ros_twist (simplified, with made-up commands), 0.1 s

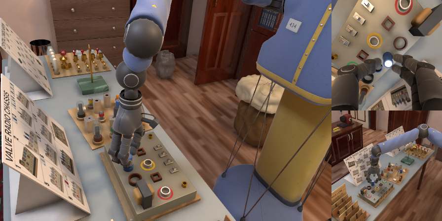R 888 77 105, 3 2 -100, 78 62 3, 26, tips 0 -25 176, 15 24 177, -15 24 178. Base. Camera 1089 617 651, -42 -72 -55, -89 46 8

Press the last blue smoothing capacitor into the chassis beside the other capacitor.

twist: {linear: {x: -0.005, y: -0.013, z: 0.072}, angular: {x: 0.00, y: 0.00, z: 0.00}}
gripper: {position: 0.027}
thumb: {thumb_x: 0.000, thumb_y: -0.007, thumb_z: 0.011}
index: {index_x: 0.000, index_y: 0.000, index_z: 0.000}
middle: {middle_x: 0.000, middle_y: 0.000, middle_z: 0.000}
cmd_vel: {linear: {x: 0.000, y: 0.000}, angular: {z: 0.00}}
